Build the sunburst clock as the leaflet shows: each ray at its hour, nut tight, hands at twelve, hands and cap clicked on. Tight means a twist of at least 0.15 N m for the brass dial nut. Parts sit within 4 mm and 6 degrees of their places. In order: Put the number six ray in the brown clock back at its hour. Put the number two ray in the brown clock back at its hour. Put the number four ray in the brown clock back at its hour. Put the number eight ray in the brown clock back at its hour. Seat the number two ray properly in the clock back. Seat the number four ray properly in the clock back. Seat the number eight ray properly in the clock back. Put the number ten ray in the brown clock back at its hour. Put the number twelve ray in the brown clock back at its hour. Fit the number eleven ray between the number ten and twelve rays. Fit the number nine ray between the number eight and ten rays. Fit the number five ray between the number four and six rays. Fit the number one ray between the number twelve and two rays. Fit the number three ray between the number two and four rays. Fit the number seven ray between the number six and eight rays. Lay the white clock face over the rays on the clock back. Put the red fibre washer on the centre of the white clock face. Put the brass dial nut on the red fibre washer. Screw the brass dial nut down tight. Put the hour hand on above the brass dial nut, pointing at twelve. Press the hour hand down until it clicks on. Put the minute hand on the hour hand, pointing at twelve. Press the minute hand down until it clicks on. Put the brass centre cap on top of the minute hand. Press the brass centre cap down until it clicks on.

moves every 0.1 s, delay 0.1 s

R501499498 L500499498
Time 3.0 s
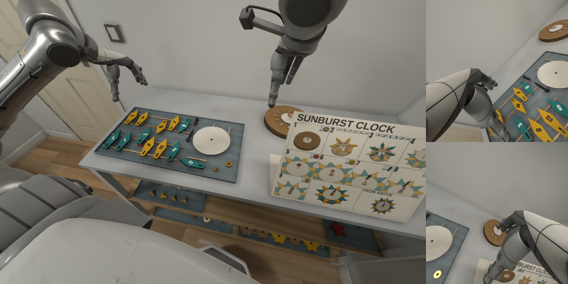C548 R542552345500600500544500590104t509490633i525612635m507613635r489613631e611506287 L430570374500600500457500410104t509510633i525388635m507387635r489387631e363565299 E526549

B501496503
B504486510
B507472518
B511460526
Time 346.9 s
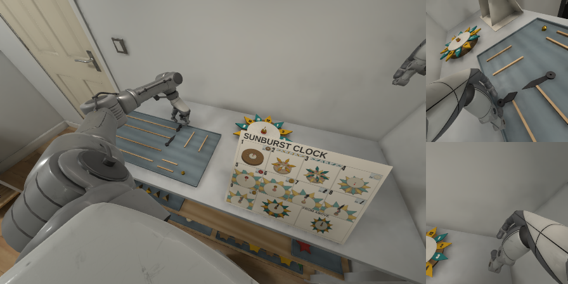C548 R629550357489599509565500576017t516528622i518574624m507547580r489544572e636513247 L453646419475597498408477533016t516472623i518427624m507453580r489457572e413576351 E535548

Le503482508
Le503478508
Le505478509
Le506478508
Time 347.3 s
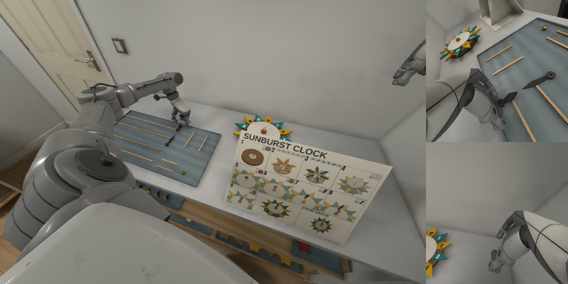C548 R629550357489599509565500576017t516528622i518574624m507547580r489544572e636513247 L453646418474597498409476533016t516472623i518427624m507453580r489457572e413569353 E535548

Le507479507
Le510481509
Le510482507
Le511484507
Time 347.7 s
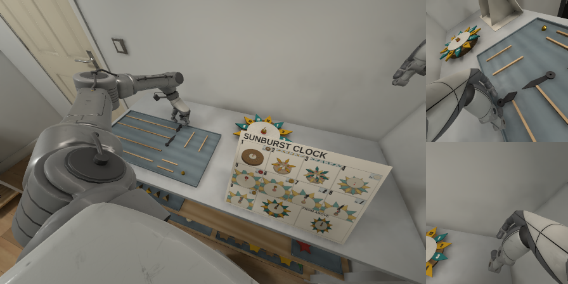C548 R629550357489599509565500576017t516528622i518574624m507547580r489544572e636513247 L453646419475597498408477533016t516472623i518427624m507453580r489457572e414559356 E535548

Le513485508
Le516484509
Le515488508
hold
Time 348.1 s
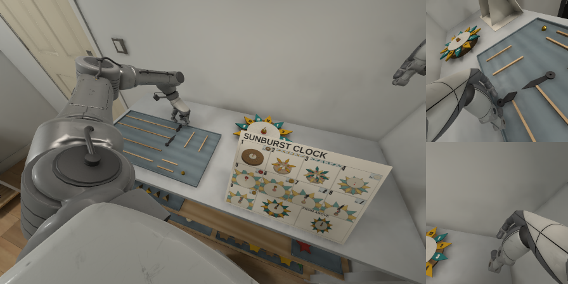C548 R629550357489599509565500576017t516528622i518574624m507547580r489544572e636513247 L453646419475597498408477533016t516472623i518427624m507453580r489457572e418551358 E535548

hold
hold
hold
L500500498
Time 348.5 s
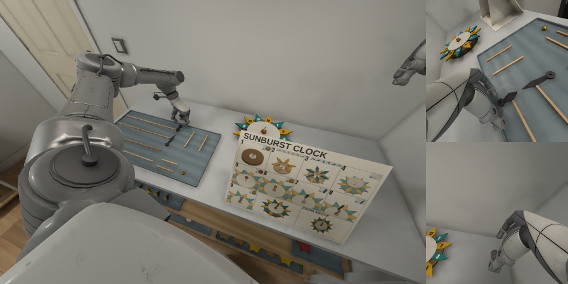C548 R629550357489599509565500576017t516528622i518574624m507547580r489544572e636513247 L453646419475597498408477533016t516472623i518427624m507453580r489457572e419549359 E535548

L501505498500501501500
L501511498
L501512498501501501500
L500509498
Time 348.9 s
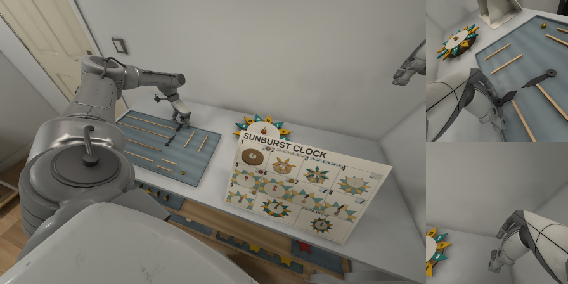C548 R629550357489599509565500576017t516528622i518574624m507547580r489544572e636513247 L453649418474597498409476534016t516472623i518427624m507453580r489457572e420551360 E535548

L500504498
L500501498500500501500
hold
L499501498i499498501
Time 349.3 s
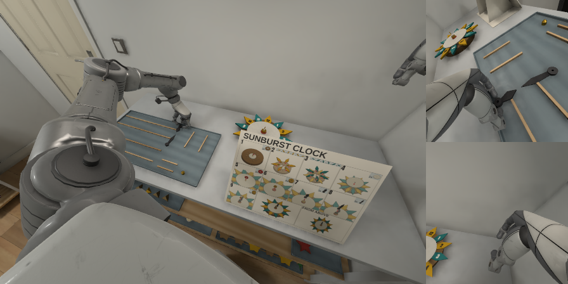C548 R629550357489599509565500576017t516528622i518574624m507547580r489544572e636513247 L454651419473596499409475534016t516472623i518428623m507453580r489457572e421553360 E535548

Lt501498500i500500501
Lt501494500i500503501
hold
Lt501494500i500504501
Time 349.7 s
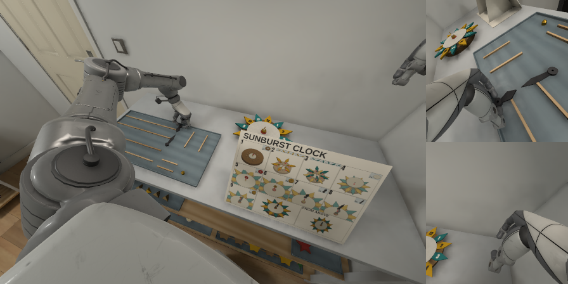C548 R629550357489599509565500576017t516528622i518574624m507547580r489544572e635513247 L453651418473596499409475534011t517468623i518430623m507453580r489457572e421553360 E535548

Lt501494500i500504501
Lt500497500i500501501
Lt500497498i500501499r500500499
Lt501494497i501504498m500500497r500500497
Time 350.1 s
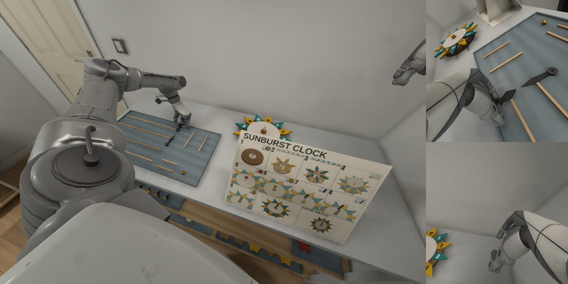C548 R629550357489599509565500576017t516528622i518574624m507547580r489544572e635513247 L453651418473596499409475534006t517465623i518432624m507453580r489457572e421553360 E535548

Li501505498r500500497
L500497498t500495499m500500496r500500497
L499494498t500495499m500500497r500500497
L500491499t500495499m500500497r500500497
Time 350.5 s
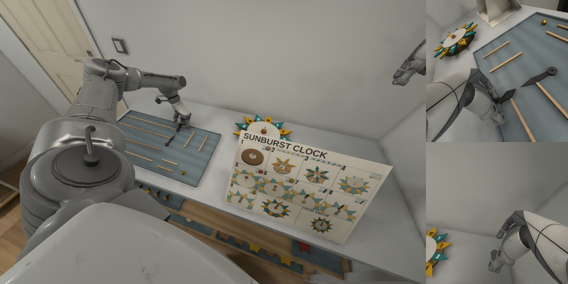C548 R629550357489599509565500576017t516528622i518574624m507547580r489544572e636513247 L453651418473596499409475534005t517463622i518433623m507453576r489457568e421552360 E535548

L501489498t500495499i501506498m500500497r500500497
L501488498
L500488498t500495499m500500497r500499497
L500491499t500495499m500500497r500499497
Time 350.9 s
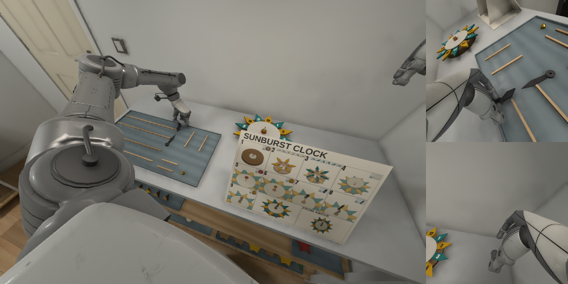C548 R629550357489599509565500576017t516528622i518574624m507547580r489544572e636513247 L453647418473596499409475534003t518462622i519434623m507453572r489456565e420550359 E535548

L500496499t500496499m500500497
Lt500498499i500503499m500499499r500498499
Lt500499499i500502499m500500501r500499501
L501499497500500499500m500500503r500500502
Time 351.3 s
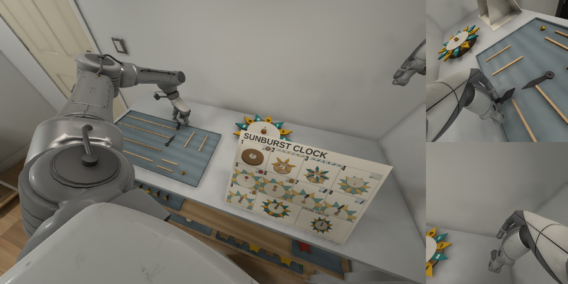C548 R629550357489599509565500576017t516528622i518574624m507547580r489544572e636513247 L453645418473596499409475534003t518462622i518434623m507452570r489454562e419549359 E535548

L504500495500500493500t500498500r500501502
L506502493501500487500
L506504492501500484500
L505504492501500484500e494511497
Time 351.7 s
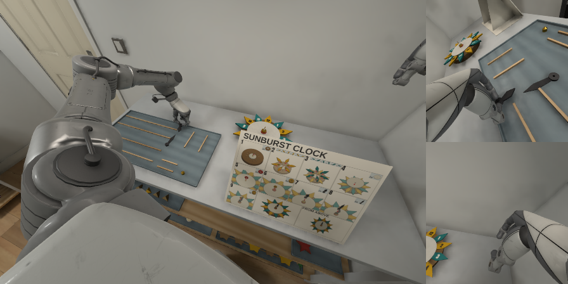C548 R629550357489599509565500576017t516528622i518574624m507547580r489544572e635513247 L456647417485599499407486534003t518462622i518434623m507452572r489455564e416550358 E535548

L503506495501500489500t500497499i501504499e499509498
L501506498501500494500t500497499m500500499
L501506498t500497499r500499499
L500504498t499498499i500503499
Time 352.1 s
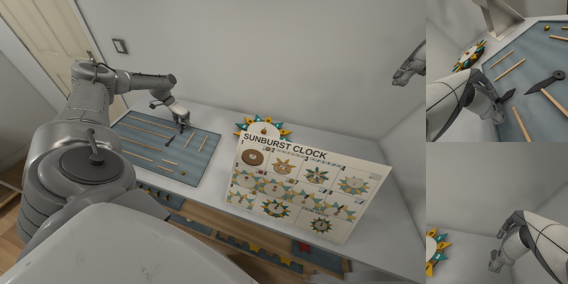C548 R629551357489599509565500576017t516528622i518574624m507547580r489544572e636513247 L457650415500600500406499534003t518462622i519434623m507452572r489455564e414554356 E535548

L500502498t499498500m500500501r500500501
R500499498 L500502498t500498499i500502499
Lt500497499i501503499
L499502499500500500500t500496499
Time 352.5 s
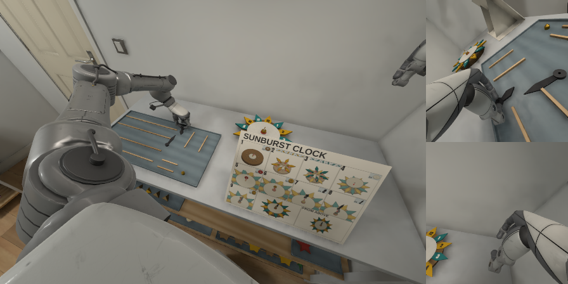C548 R629551357489599509565500576017t516528622i518574624m507547580r489544572e636513247 L458651416500600500406500534003t517463622i519435622m507452572r489455565e414555357 E535548

Lt500495499m500500499r500500499
Lt500495499m500500498r500500498
Lt500497499m500500499r500500499
Lt500499500i500501500m500500501
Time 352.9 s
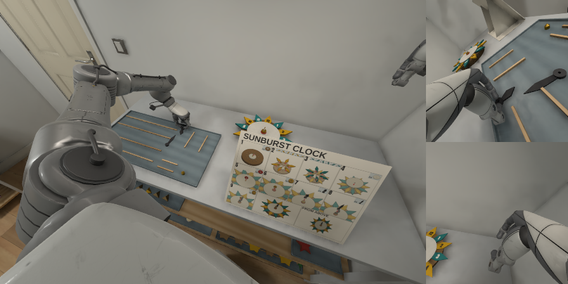C548 R629551357489599509565500576017t516528622i518574624m507547580r489544572e636513247 L457651416500600500406500534003t517463622i519435622m507452571r489455563e414555357 E535548

Lt500501500i500499500r500500501
hold
Lt500501500i500499500r500500501
Lt500501500i500498501
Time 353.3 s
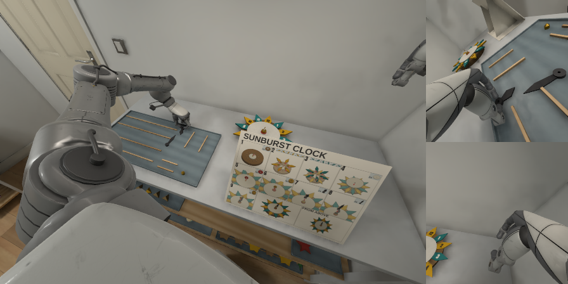C548 R629551357489599509565500576017t516528622i518574624m507547580r489544572e636513247 L457651416500600500406500534005t517464623i519434622m507452572r489455564e414555357 E535548

Lt499503500i499496501
Lt499509499i499492501m500500502r500501502
Lt499507500i498492501m500501505r500501504
Lt499504500i499496501m500501506r500501505
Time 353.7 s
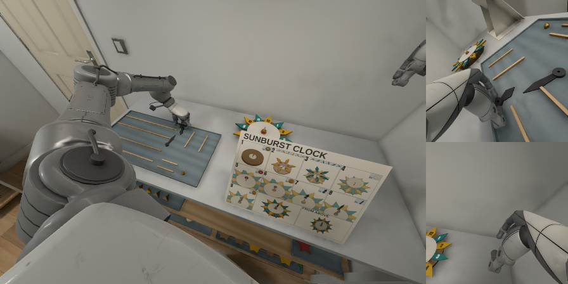C548 R629551357489599509565500576017t516528622i518574624m507547580r489544572e636513247 L457652415500600500406500534014t516470622i518428623m507453574r489456566e415556356 E535548

Li500500501m500500505r500501504
L501497498i500502500
L501496498r500500501
Lr500500501
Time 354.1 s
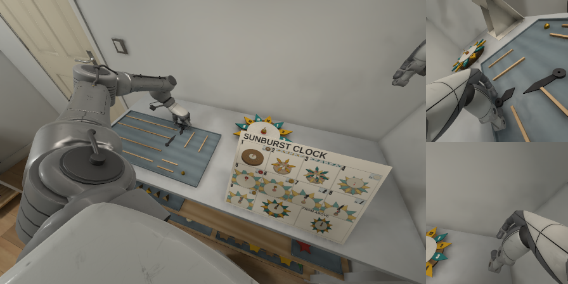C548 R629551357489599509565500576017t516528622i518574624m507547580r489544572e636513247 L458651415500600500406500534016t516472622i518426624m507453579r489457570e414555356 E535548

L500498499
hold
hold
L500498498500506500500
L499498497500513500500m500500501
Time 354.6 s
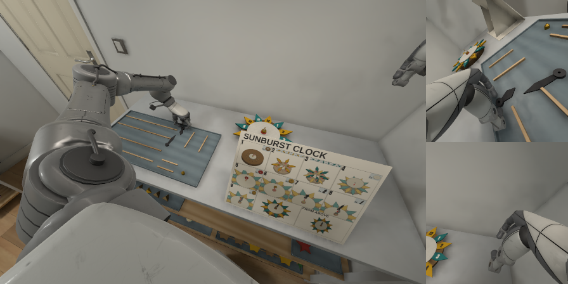C548 R629551357489599509565500576017t516528622i518574624m507547580r489544572e636513247 L457651415500600500406500535016t516472622i517427623m507453579r489457571e414555356 E535548

L500499497499514500500
L500500498499512500500
L500502498500507501500
L500503498
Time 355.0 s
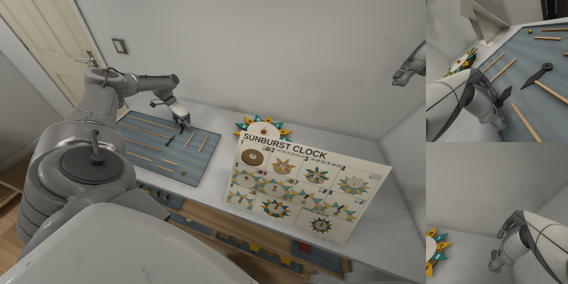C548 R629551357489599509565500576017t516528622i518574624m507547580r489544572e636513247 L457651415500600500415501552016t516472622i517427623m507453580r489457571e419558358 E535548

L500502498
hold
hold
hold
Lt500496500i500503501
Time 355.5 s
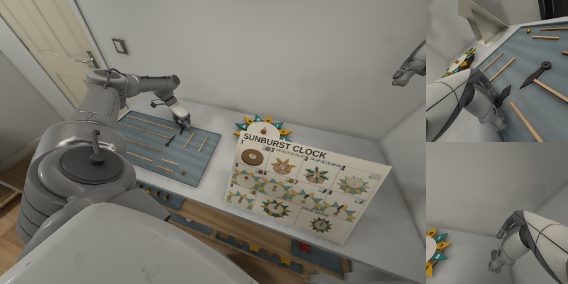C548 R629551357489599509565500576017t516528622i518574624m507547580r489544572e636513247 L457652415500600500415500553016t516472622i518427623m507453580r489457571e420559359 E535548

Lt501495500i501504501
Lt501495500
Lt501495500i501505500
Lt501495500i500505500
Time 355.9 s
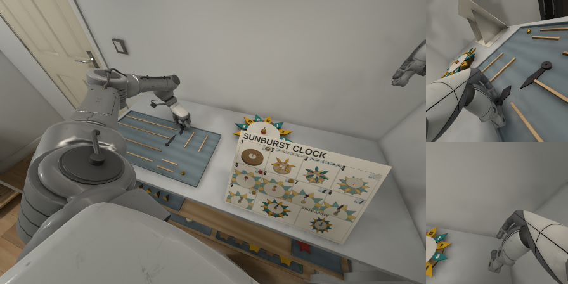C548 R629551357489599509565500576017t516528622i518574624m507547580r489544572e636513247 L457652415500600500415500553010t517467622i518430624m507453580r489457571e420559359 E535548

Lt501495500i500505500
Lt500499499i500501500
Lt500496498i500503498m500500498r500500499
Lt500494498i501505498m500500496r500500497
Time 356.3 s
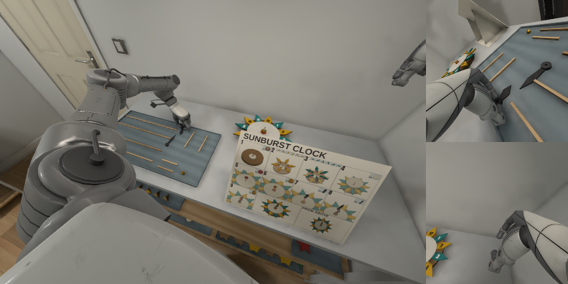C548 R629551357489599509565500576017t516528622i518574624m507547580r489544572e636513247 L457652415500600500415500553006t517465622i518433623m507453580r489457571e420559359 E535548

Lt500494498
L500494498t500495499m500500497r500500497
L500484498t500495499m500500497r500500497
L503468498500498500500t500495499i501505498m500500497r500500497e493480499
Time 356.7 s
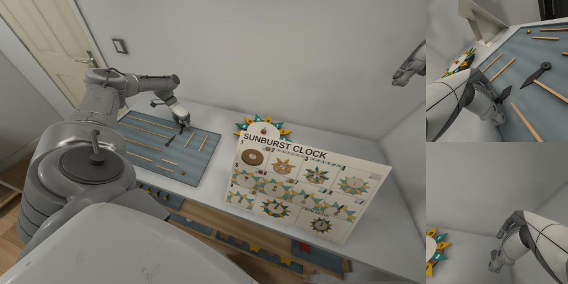C548 R629551357489599509565500576017t516528622i518574624m507547580r489544572e636513247 L457651415499600500415500553005t517463622i519433623m507453576r489457568e420559358 E535548

L507451497500496500500t500495498i501506498m500500497r500500497e488470497
L514442496500491499500t500494498m500500497r500499497e485465494
L523441495500485499500e485463491
L533448493500479500500t500494498m500500497r500499497
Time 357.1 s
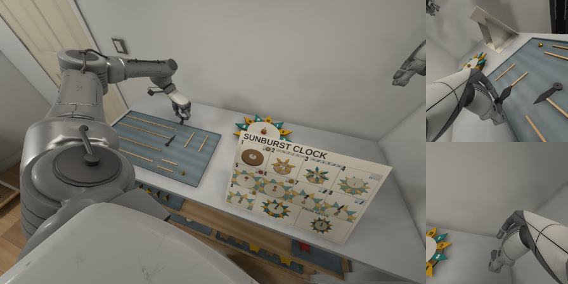C548 R629551357489599509565500576017t516528622i518574624m507547580r489544572e636513247 L462630414500600500410500544004t517463622i519433623m507453572r489456564e413546356 E535548

L541457493500473500500
L544467493500470499500
L544476492500469499500t500495499m500499498r500498499
L543482492500469499500
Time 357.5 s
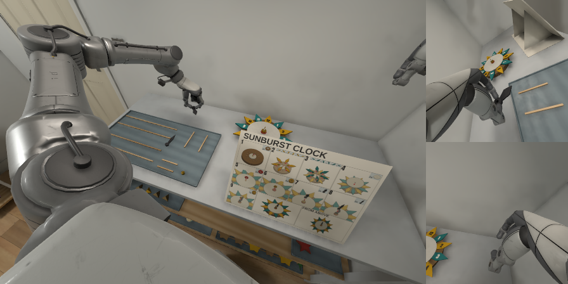C548 R629550357489599509565500576017t516528622i518574624m507547580r489544572e636513247 L479613412499600500400499504004t517463622i519433623m507453569r489455561e406532351 E535548

L541486493501471499500
L539489493501472499500t500494498
L538492492501473499500e514492507
L537494492501473499500e513504509
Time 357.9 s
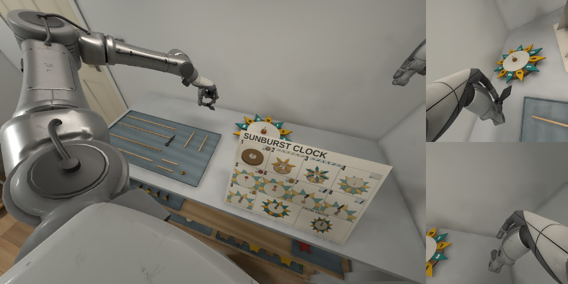C548 R629550357489599509565500576017t516528622i518574624m507547580r489544572e636513247 L496608410499600499408498461005t517464622i519434623m507452568r489453560e407526351 E535548

L538495492501472500500e516516513
L539498493502470500500
L540499494502469499500
L541501493502469499500
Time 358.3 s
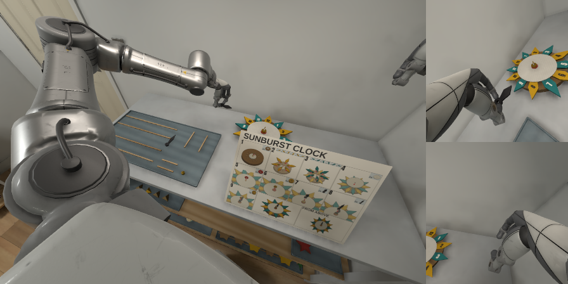C548 R629550357489599509565500576017t516528622i518574624m507547580r489544572e636513247 L513606407499600499433498426005t517464622i519434623m507452568r489453560e414529355 E535548

L541502493502468500500
L541504493501468501500e558515521
L542505493501469501500e564515518
L542507492501469501500e568514513
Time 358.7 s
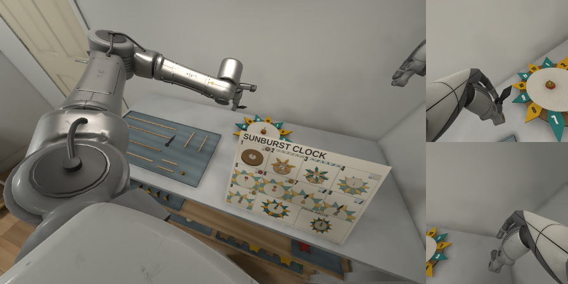C548 R629551357489599509565500576017t516528622i518574624m507547580r489544572e635513247 L530609405500600499474499403005t517464622i519434623m507452568r489453560e433537364 E535548

L543509492501469501500
L545510493501469501500
L546513492501469501500
L544518491501469501500e582517490
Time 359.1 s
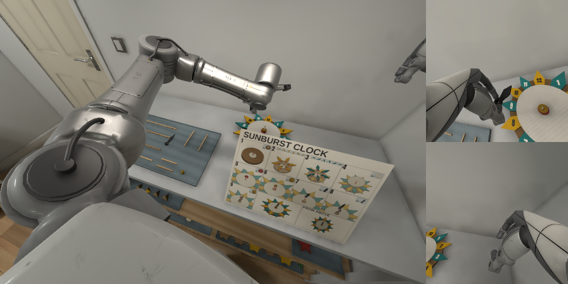C548 R629549357489599509565500576017t516528622i518574624m507547580r489544572e635512247 L549611402501600499520499402005t517464622i519434623m507452568r489453560e461541368 E535548

L542524492501471501500e577518482
L538529492501474501500
L524530493501483501500
L510524496501492501500
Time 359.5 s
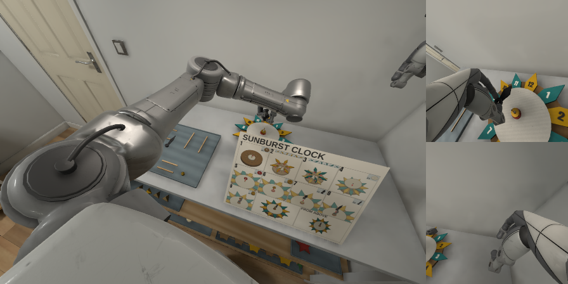C548 R629552357489599509565500576017t516528622i518574624m507547580r489544572e635513247 L566625400500600499557499418005t517464622i519434623m507452568r489453560e491552362 E535548

L502513499
hold
hold
hold
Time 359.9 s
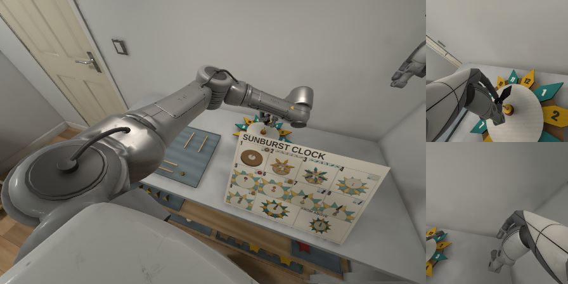C548 R629552357489599509565500576017t516528622i518574624m507547580r489544572e635513247 L567629399500600500561500420005t517464622i519434623m507452568r489453560e498557358 E535548

hold
hold
L498500499
L497500500
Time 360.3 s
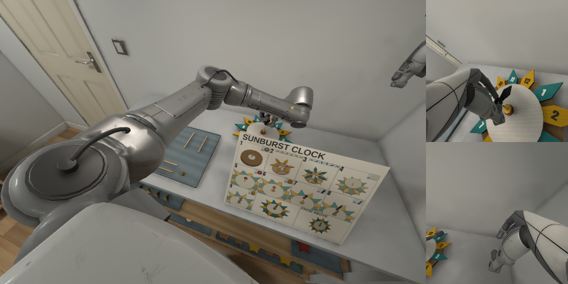C548 R629552357489599509565500576017t516528622i518574624m507547580r489544572e635513247 L567629399499600500560500420005t517464622i519434623m507452568r489453560e498557358 E535548

hold
Lt500494498
Lt500494498
Lt500494498
L498503498499498498500t500494498
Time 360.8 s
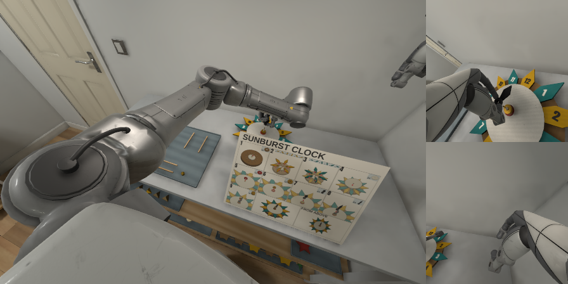C548 R629552357489599509565500576017t516528622i518574624m507547580r489544572e635513247 L567630400499600500560500420005t517464622i519434623m507452568r489453560e498557358 E535548

L497512497497495494500t500494498
L497514498497495494500t500494498
L498507499t500494498
L499503499t500494498
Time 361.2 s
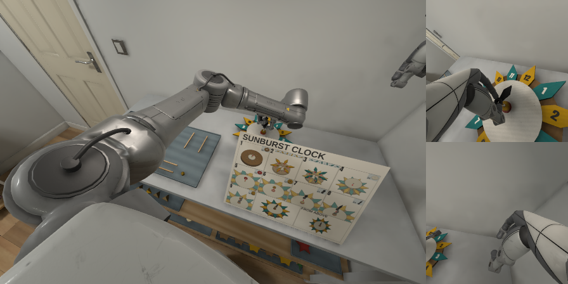C548 R629552357489599509565500576017t516528622i518574624m507547580r489544572e635513247 L567634399506600497565494424005t517464622i519434623m507452568r489453560e496560359 E535548

L499504499500500499500t500494498
L499506499t500494498
L499506499t500494498
L499506499t500494498
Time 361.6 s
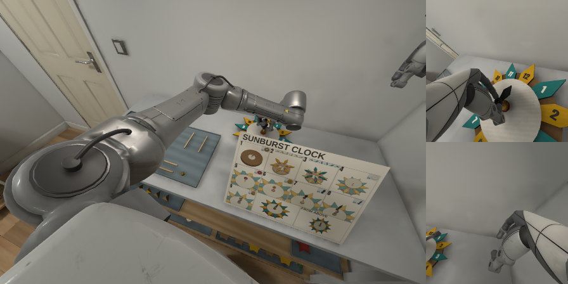C548 R629552357489599509565500576017t516528622i518574624m507547580r489544572e635513247 L567637399507600497565493424005t517464622i519434623m507452568r489453560e496562359 E535548

L499507499t500494498
L499505498t500494498
Lt500494498
Lt500494498
